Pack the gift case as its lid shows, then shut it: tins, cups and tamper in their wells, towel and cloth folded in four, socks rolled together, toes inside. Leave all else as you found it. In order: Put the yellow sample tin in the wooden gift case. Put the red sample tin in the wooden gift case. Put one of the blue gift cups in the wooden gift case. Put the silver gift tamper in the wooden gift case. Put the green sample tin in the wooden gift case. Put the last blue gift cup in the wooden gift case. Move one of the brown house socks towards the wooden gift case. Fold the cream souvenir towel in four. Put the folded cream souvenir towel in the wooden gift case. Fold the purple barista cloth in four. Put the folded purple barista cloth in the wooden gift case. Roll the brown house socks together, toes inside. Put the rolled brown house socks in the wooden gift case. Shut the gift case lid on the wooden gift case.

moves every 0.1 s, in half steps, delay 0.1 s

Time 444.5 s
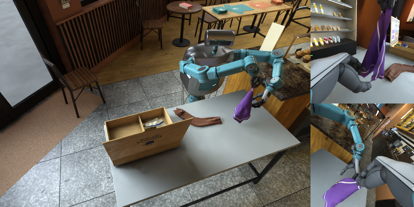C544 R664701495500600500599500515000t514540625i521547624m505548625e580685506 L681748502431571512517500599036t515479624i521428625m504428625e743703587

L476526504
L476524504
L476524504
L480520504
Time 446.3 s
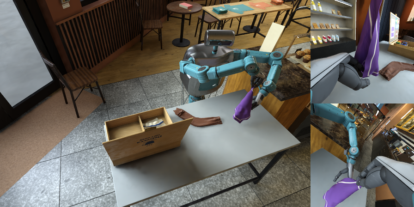C544 R664701494500600500599500515000t514540625i521547624m505548625e580685506 L672757503430570511516500599017t516469624i521436625m504439625e742704583

Lt500495500i500505500m500505500
Lt499495500i500505500m500505500
Lt499495500i500505500m500505500
Lt500495500i500505500m500505500
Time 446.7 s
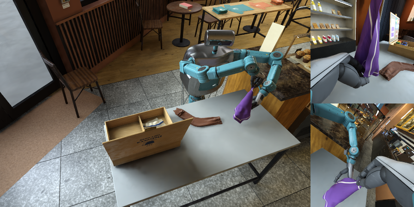C544 R664701494500600500599500515000t514540625i521547624m505548625e580685506 L672757503430570511516500599007t516465625i521441625m504444625e742704583

Lt500495500i500505500m500505500
Lt500495500i500506500m500506500
Lt500494499i500506499
Lt500493499i500507498
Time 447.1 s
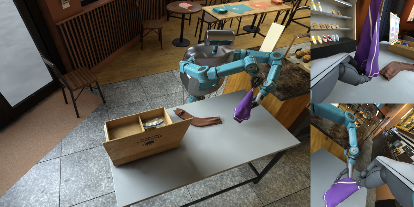C544 R664701494500600500599500515000t514540625i521547624m505548625e580685506 L672757503430570511516500599000t515461625i521447626m504450626e742704583

Lt500492497m501504498
Lt501484494i499510496m501506496
Lt502477491i498515494m501509495
Lt502476490i498515493
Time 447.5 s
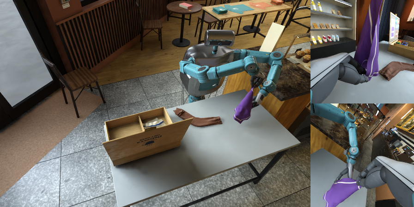C544 R664701494500600500599500515000t514540625i521547624m505548625e580685506 L672757503430570511516500599000t515460625i522448626m504452626e742704583

hold
hold
Lt501478491i495515494
hold
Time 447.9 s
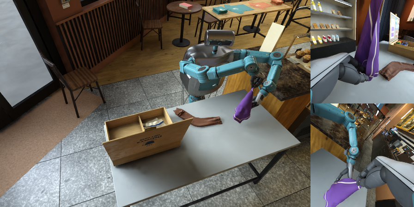C544 R664701494500600500599500515000t514540625i521547624m505548625e580685506 L672757503430570511516500599000t517458625i525448626m504456624e742704583

hold
hold
Lt503479491i500517493
hold
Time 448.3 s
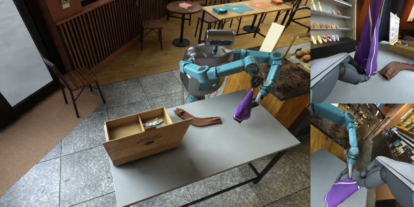C544 R664701495500600500599500515000t514540625i521547624m505548625e580685506 L672757503430570511516500599000t514458625i520447626m504456624e742704583

hold
hold
hold
hold
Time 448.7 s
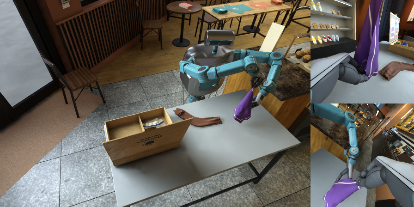C544 R664701494500600500599500515000t514540625i521547624m505548625e580685506 L672757503430570511516500599000t514458625i520448626m504456624e742704583

hold
hold
hold
hold
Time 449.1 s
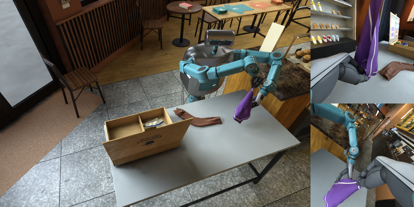C544 R664701494500600500599500515000t514540625i521547624m505548625e580685506 L672757503430570511516500599000t514458625i520448626m504456624e742704583

hold
hold
hold
hold
R498502501503504501500 L506496504501500497500
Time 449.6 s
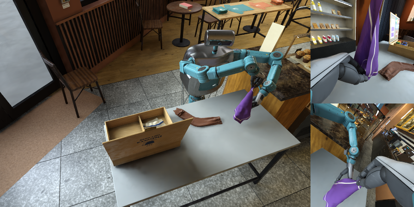C544 R664701494500600500599500515000t514540625i521547624m505548625e580685506 L672757503430570511516500599000t514458625i520448626m504456624e742704583

R494506500504510500500 L512492508500498494500
R485514500509518501500 L522484512497496488500
R480520499515524500500 L531478518498494484500
R477522501517530499500 L533474523498494479500e506460536
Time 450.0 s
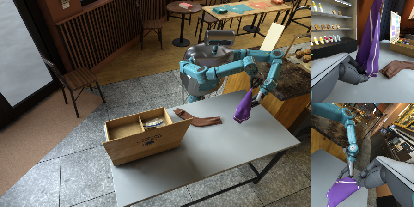C544 R663701495500600502599500510000t514540625i521547624m505548625e578686505 L674756504432573510515500599000t514458625i520447626m504456624e743701586

R476522504517532499500 L533472523498494479500e507472538
R476522505518532497500 L531468522498494479500e504474535
R474520506517532495500 L529464523500494478500e502478532
R473522507517532495500 L526464522500496478500e503480533
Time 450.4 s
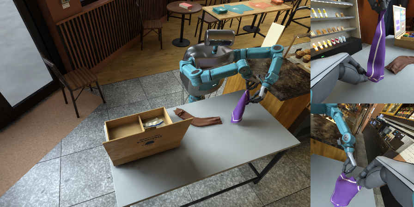C544 R658706496502599515599499488000t514540625i521547625m505548625e568689502 L682750508443582506510500599000t514458625i520447626m504456624e744694594

R475520508517530493500 L525460520499496477500e501482530
R476520510517530493500 L524460521499496477500e500484526
R474522511519532494500 L522462521500494478500e502490527
R473522509519532494500 L521462519500494478500e502488525
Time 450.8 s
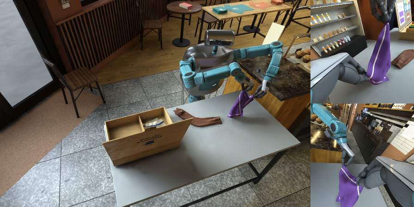C544 R653711498513596526593498463000t514540625i521547625m505548625e557693501 L689741514459591503506500600000t514458625i520447626m504456624e744690601

R474520511517532493500 L521462519500496478500
R476520510514532492500 L516462517500496478500
R480520508513532490500 L513462516500494478500e497488508
R482520508513532490500 L508462514501492476500e493482499
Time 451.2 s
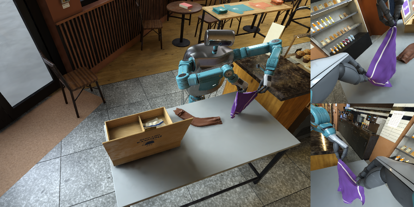C544 R648715500524591533583499444000t514540625i521547625m505548625e546695501 L693734517472596501503500600000t514458625i520447626m504456624e744687605

R484522509513532490500 L505462511501492476500e489474494
R486520508513532488500 L502464510501492476500e487474490
R489518509511528489500 L502468510502494478500e488480487
R490512508508522492500 L500476506501496482500e491484489
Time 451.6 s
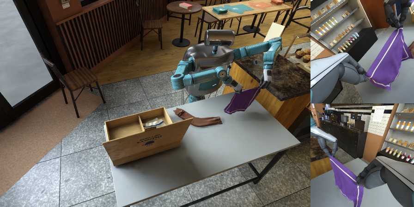C544 R645719502539586534567499426000t514540625i521547625m505548625e538698503 L696726520489599499497500600000t514458625i520447626m504456624e742683604

R493508503505514496500 L502484504500496489500
L501492502500498496500
R500502500 Li500517493
hold
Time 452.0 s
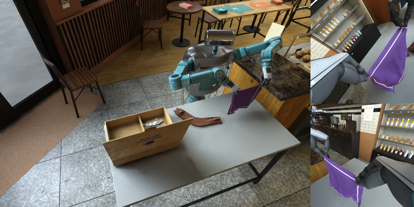C544 R643722503548582532556500417000t514540625i521547625m505548625e535699504 L696721521500600500493500600000t514458624i520447626m504455624e741680603

hold
hold
hold
hold
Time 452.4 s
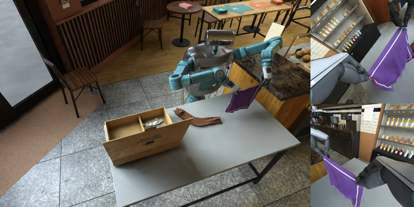C544 R644722503548582532556500417000t514540625i521547625m505548625e535699504 L696721521500600500493500600000t515458625i522448626m504455625e741680603

hold
hold
hold
hold
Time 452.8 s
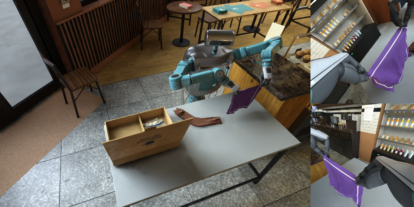C544 R644722503548582532556500417000t514540625i521547625m505548625e535699504 L696721521500600500493500600000t515458625i522448626m504455625e741680603

hold
hold
hold
hold
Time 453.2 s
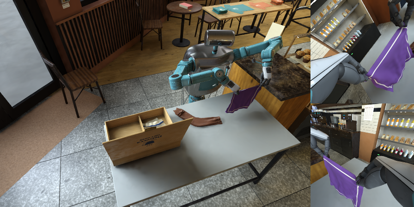C544 R644722503548582532556500417000t514540625i521547625m505548625e535699504 L696721521500600500493500600000t515458625i522448626m504455625e741680603

hold
hold
hold
hold
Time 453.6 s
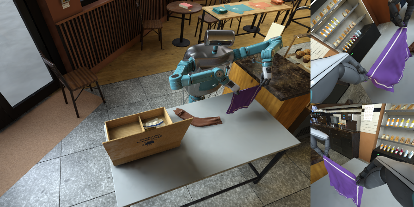C544 R644722503548582532556500417000t514540625i521547625m505548625e535699504 L696721521500600500493500600000t515458625i522448626m504455625e741680603

hold
hold
hold
hold
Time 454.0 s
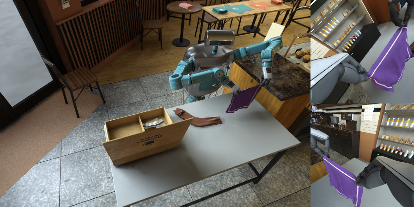C544 R644722503548582532556500417000t514540625i521547625m505548625e535699504 L696721521500600500493500600000t515458625i522448626m504455625e741680603

hold
hold
hold
hold
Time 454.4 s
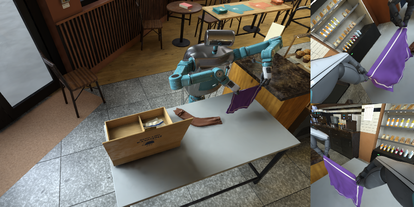C544 R644722503548582532556500417000t514540625i521547625m505548625e535699504 L696721521500600500493500600000t515458625i522448626m504455625e741680603

hold
hold
hold
hold
R501506493e498498501 L502506495
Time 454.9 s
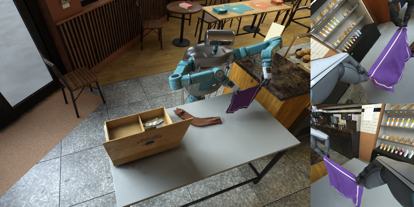C544 R644722503548582532556500417000t514540625i521547625m505548625e535699504 L696721521500600500493500600000t515458625i522448626m504455625e741680603

R504514483500502500500e502502499 L505514485
R506524472e503512497 L511524474
R509532464e504522494 L513532464
R512538461e506522493 L514538460
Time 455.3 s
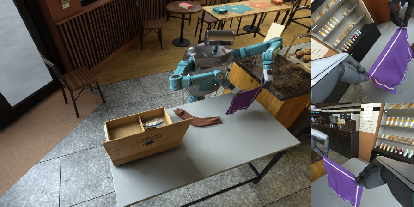C544 R645725499548582532555500417000t514540625i521547625m505548625e535699503 L698725517500600500493500600000t515458625i522448626m504455625e741681601

R514540460e510520494 L514540462
R514542460 L516540461
R515540457 L516538459
R514538455 L515540457
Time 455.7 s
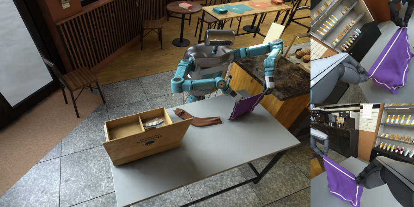C544 R648734490548582532556500417000t514540625i521547625m505548625e538704502 L701734509500600500493500600000t515458625i522448626m504455625e740683595

R515536457 L517538456
R513536458 L515536457
R513538458 L515536457
R513538458 L513536458
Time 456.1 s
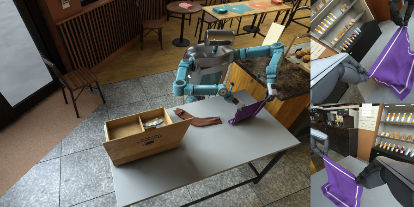C544 R651742481548582532556500417000t514540625i521547625m505548625e542709500 L704742499500600500493500600000t515458625i522448626m504455625e739686588

R513536458 L514536462
R513534462 L515534463e490512470
R512532465e520512496 L513532464e489508472
R512534465e522512495 L513532464
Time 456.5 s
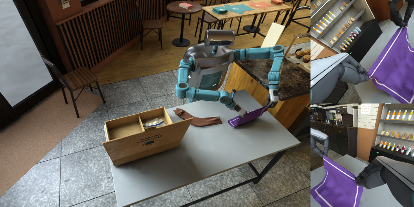C544 R653749473548582532556500417000t514540625i521547625m505548625e546714499 L707749492500600500493500600000t515458625i522448626m504455625e737690581

R513532462e523516497 L513534464
R513534464e525520498 L513534464
R510530466e525518498 L512530467
R508524473 L509524475
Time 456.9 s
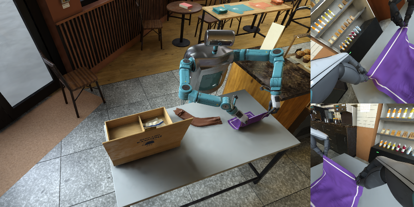C544 R656757465548582532556500417000t514540625i521547625m505548625e552717498 L710757483500600500493500600000t515458625i522448626m504455625e735693575

R506518482 L506516482
R503508490 L503508492
hold
L500500500
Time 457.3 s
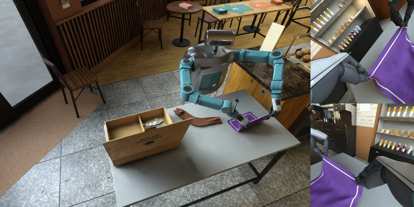C544 R657760461548582532555500417000t514540625i521547625m505548625e555720498 L711760480500600500493500600000t515458625i522448626m504455625e733695571

hold
R499500503
R496504506 L499504507497500499500
R494508511497500499500 L494508518496498500500
R491516521494502500500 L490516528491496499500
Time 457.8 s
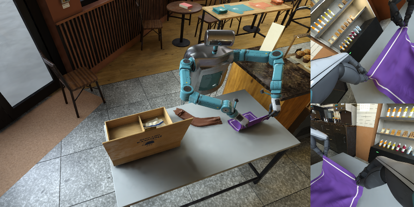C544 R657760462548582531555500417000t514540625i521547625m505548625e554720498 L710760481500600499493501600000t515458625i522448626m504455625e734695572

R486520529492502501500 L485522537488496498500
R485522532492502501500 L483524542487496499500
R486524534492502501500 L483524544487496499500
R486524534492502501500 L483526542487496499500e522520532
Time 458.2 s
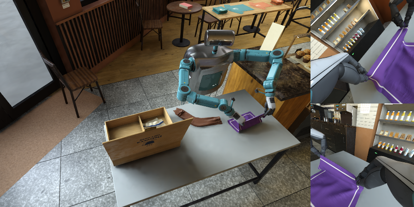C544 R654765468548584526554495416000t514540625i521547625m505548625e549721499 L707765488501599490490510599000t515458625i522448626m504455625e738697578

R485524532492502501500e478510505 L484526541487496499500e518522527
R485526532492502501500e479514507 L484528539488496498500
R488526533492500501500e482520508 L484528539487496499500
R487528531492500501500e482526509 L484530539487496499500
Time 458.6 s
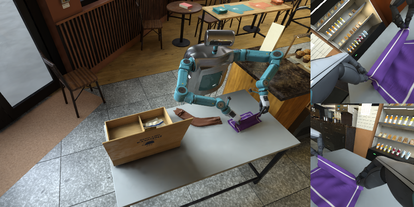C544 R651770475548586520553490416000t514540625i521547625m505548625e544723500 L704770497503598480487520597000t515458625i522448626m504455624e742702584

R486528529492502501500e482526509 L484528539488496498500
R488524529491502499500e484524509 L486524534488496498500
R490522523494502500500e486522508 L489522531490496497500
R492518518496500500500 L491520525493498499500
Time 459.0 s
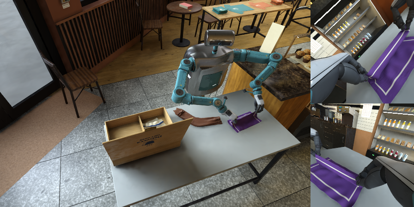C544 R649776481548587514552484416000t514540625i521547625m505548625e541729502 L700776504504596471484529594000t515458625i522448626m504455624e744710588

R492518518496500500500 L489520522493498499500
R492518516496500502500 L491518521493498499500
R492518516496500502500 L493518520493498499500
R493516516496502500500 L491518521493498499500
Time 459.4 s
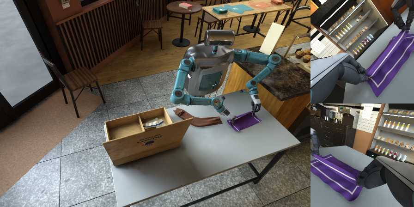C544 R647779485548587511552482416000t514540625i521547624m505548625e539733504 L699780508506594467483534593000t515458625i522448626m504455624e745715590

R493516516494502500500 L491518521495498498500
R493518516 L493516520495498498500
R493516516496500500500 L492516518494498500500
R494512511 L493514516496498500500
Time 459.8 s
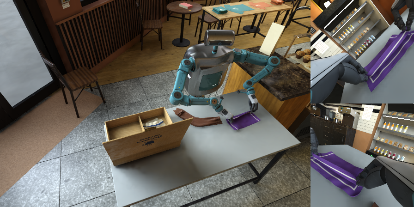C544 R646783488547588508551479417000t514540625i521547624m505548625e538737505 L697784513508592462482539590000t515458625i522448626m504456624e745719591

R495508509498500501500 L496508510497498499500
L498504505
hold
hold
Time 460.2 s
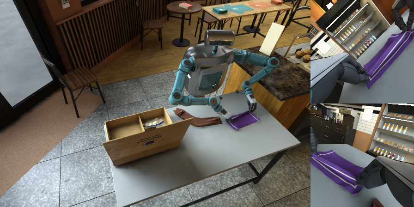C544 R645785490547588506551478417000t514540625i521547624m505548625e537739506 L696785515508591460481540589000t515458625i522448626m504456624e745722591

hold
Rt503519492i498489495m500496497 Lt502482492i497514494m501503498
Rt502508496i499500499m499503499 Lt501493496i498504497m500494499
Rt502496499i501511501m499511500 Lt500506499i499494499m500486501
Rt502490500i501515501m500514500 Lt501512500i501488500
Rt502488501i501514500m500513500 Lt500513501i500492499m500486501
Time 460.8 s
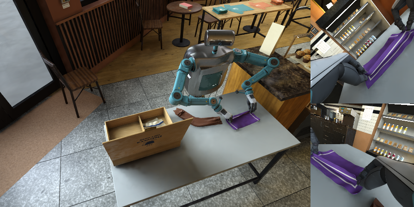C544 R645785490547588506551478417000t513541624i520549625m504550625e537739506 L696785515508592461481540590000t515457624i521446626m504453624e745722591

Rt501492501m500507501
Rt500498500i500502500m500502500 Lt500503500i500500499m500496500
Rm500499500 Li500501500
Lt500499500m500501500
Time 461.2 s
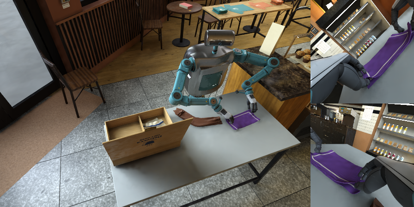C544 R645785490547588506551478417018t516530624i521564625m504564625e537739506 L696785515508592461481540590018t515470624i521437625m504437625e745722591

hold
hold
R500500504 L497500503
R499500509499500503500 L497500508504500500500
R498498516499500507500 L493498516508500503500
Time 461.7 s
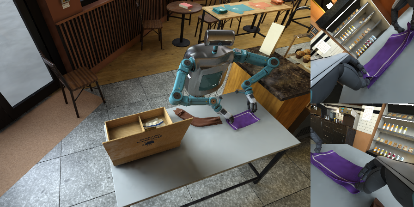C544 R645785490547588506551478417017t515531624i521563625m504563625e537739506 L696785515508592461481540590016t515469624i521438625m504437625e745722591

R497496525499500509500 L491496521510500503500e503486501
R496496528501500508500 L490498523512500502500
R495496526499500509500 L489496522513502501500
R498490522498498512500e515482489 L490488517514502503500
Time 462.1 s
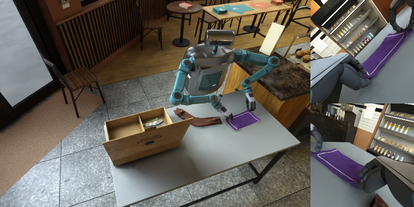C544 R644784495542591506552481417017t515531624i521563625m504563625e538739506 L694785520507595468481532593016t515469624i521438625m504437625e745720591

R503480523499496513500 L490478513514504503500
R508460518498492516500 L492460506516508502500
R512444514496486517500 L492444497519512503500
R513436512497484519500 L491436493519514503500e500440504
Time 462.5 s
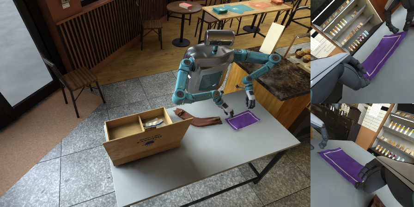C544 R645778500532595506558485420017t515531624i521563625m504563625e542734503 L692778523504598479485522596016t515469624i521438625m504437625e746715592

R513438512497484519500 L491438493519512503500
R510452509497488514500 L492450497514510503500
R507468506497492510500 L495466498510506503500
R505484502 L497484499
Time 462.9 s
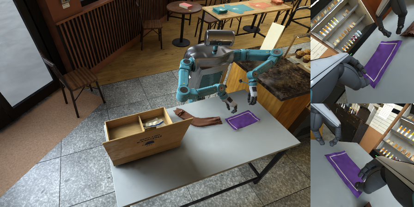C544 R646767502520598506567491426017t515531624i521563625m504563625e548723499 L690767522501599490493510599016t515469624i521438625m504437625e746704593

L497496499502502499500
hold
hold
R502498504498494501500t500496500i500503500m500503500e500490500 L500500494500506500500t500504500i500496500m500496500
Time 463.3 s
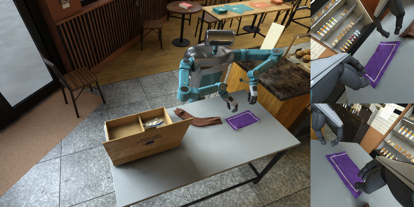C544 R647766502519598506568491427017t515531624i521563625m504563625e550721499 L689765522501600492494508599016t515469624i521438625m504437625e745702593

R504498505498486501500t500491500i500509500m500509500 L498502484500514500500t500509500i500490500m500491500
R508496510497476503500t500486500i500514500m500514500 L496504474502524499500t500514500i500486500m500486500
R510498513498468505500t500483500i500517500m500517500 L494506464504530500500t500515500i500485500m500485500
R512496514498464505500t500486500i500513500m500513500 L492504460503534501500t500511500
